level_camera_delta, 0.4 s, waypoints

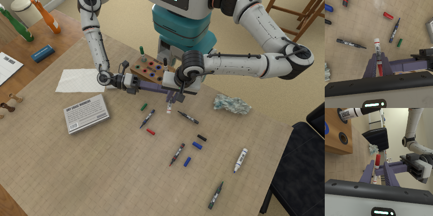R -29 625 385, 97 15 -17, 9 -94 -33, 32. L -5 639 346, -26 96 8, -96 -26 10, 16. Camera 1598, -6 90 43, 100 7 0

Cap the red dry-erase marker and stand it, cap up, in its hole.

R404476452499529479500 L476488570543492502484
